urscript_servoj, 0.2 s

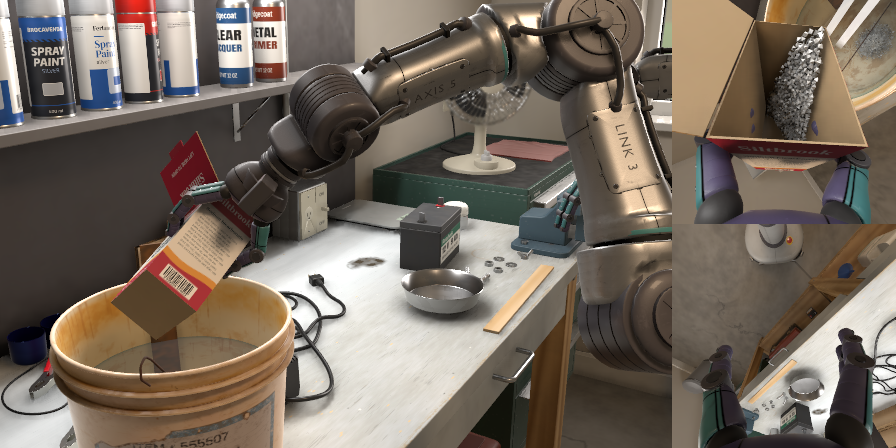R joints 137 -7 58 69 -32 -82 -33, 323 45 274, 0 0 -100, 0 100 0, 83, tips 0 -50 96, 8 49 97, -8 49 97. L joints 155 -1 -84 109 58 -32 -39, 166 538 333, 24 66 -71, -17 -69 -70, 47, tips 0 29 96, 8 -30 97, -8 -29 97. Torso joints 409. Camera -456 545 548, 93 -19 -30, -21 -98 -1
servoj([2.3981, -0.1211, 1.0124, 1.1974, -0.5616, -1.4319, -0.5801]) # right
rq_move(0) # right
set_thumb([0.000, -0.050, 0.096]) # right
set_index([0.008, 0.049, 0.097]) # right
set_middle([-0.008, 0.049, 0.097]) # right
servoj([2.6966, -0.0125, -1.4703, 1.9077, 1.0081, -0.5616, -0.6848]) # left
rq_move(110) # left
set_thumb([0.000, 0.029, 0.096]) # left
set_index([0.008, -0.030, 0.097]) # left
set_middle([-0.008, -0.029, 0.097]) # left
set_torso([0.409])

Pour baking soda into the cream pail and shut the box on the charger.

servoj([2.3970, -0.1214, 1.0120, 1.1948, -0.5618, -1.4333, -0.5816]) # right
servoj([2.6915, -0.0197, -1.4841, 1.8727, 1.0503, -0.6692, -0.5703]) # left
rq_move(156) # left
set_thumb([0.000, 0.003, 0.088]) # left
set_index([0.008, -0.009, 0.093]) # left
set_middle([-0.008, -0.005, 0.092]) # left
